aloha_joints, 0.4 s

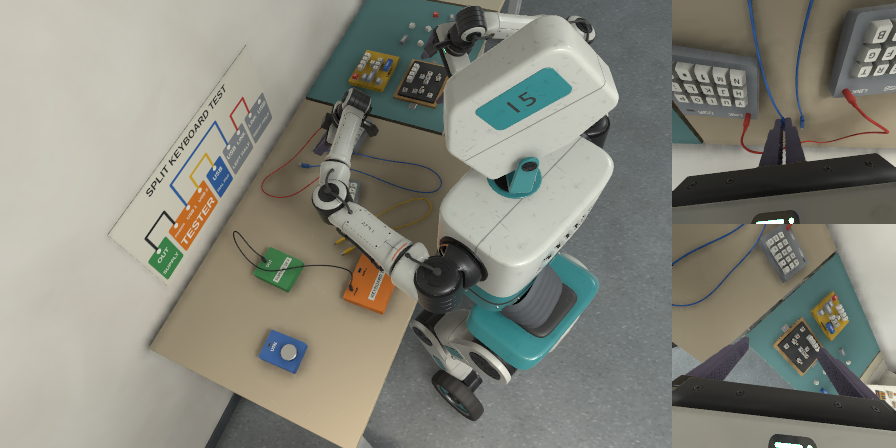R joints 84 55 -59 117 -103 103 -8, 488 -261 980, 41 -2 -91, 81 -45 37, 128. L joints 84 3 -86 62 -129 91 -85, 647 65 847, 45 28 -85, -58 81 -3, 6. Torso joints 272. Base. Camera -163 544 2017, 43 -25 -87, -69 -71 -14
[1.471, 0.055, -1.506, 1.087, -2.247, 1.589, -1.488, 0.04, 1.468, 0.968, -1.027, 2.035, -1.797, 1.801, -0.140, 1.00, 0.272, 0.000, 0.000, 0.000]

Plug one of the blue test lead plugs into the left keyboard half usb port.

[1.547, 0.301, -1.350, 1.695, -2.084, 1.766, -0.773, 0.00, 1.473, 0.965, -1.026, 2.032, -1.794, 1.807, -0.140, 1.00, 0.270, 0.000, 0.000, 0.000]
